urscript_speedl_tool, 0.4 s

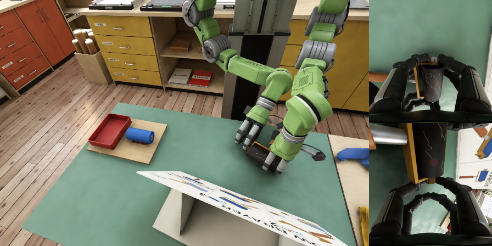R 170 572 408, -50 70 -52, -46 -72 -52, 15, tips 19 -15 146, 18 16 146, -18 6 142, -18 -5 143. L 265 570 321, 0 100 0, -69 0 -72, 16, tips 18 22 146, 18 -10 147, -18 -40 146, -18 35 146. Base. Camera 603, -6 73 68, 100 8 0

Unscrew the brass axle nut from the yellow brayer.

speedl(in_tool([0.000, 0.002, 0.004, 0.29, 0.00, 0.01]), a=5) # right
rq_move(237) # right
set_thumb([0.000, -0.034, 0.014]) # right
set_index([0.000, 0.044, 0.018]) # right
set_middle([0.000, 0.020, 0.008]) # right
set_ring([0.000, -0.020, 0.009]) # right
speedl(in_tool([0.000, 0.000, 0.000, 0.00, 0.00, 0.00]), a=5) # left
rq_move(253) # left
set_thumb([0.000, 0.000, 0.000]) # left
set_index([0.000, 0.000, 0.000]) # left
set_middle([0.000, 0.000, 0.000]) # left
set_ring([0.000, 0.000, 0.000]) # left
set_base([0.000, 0.000, 0.000])
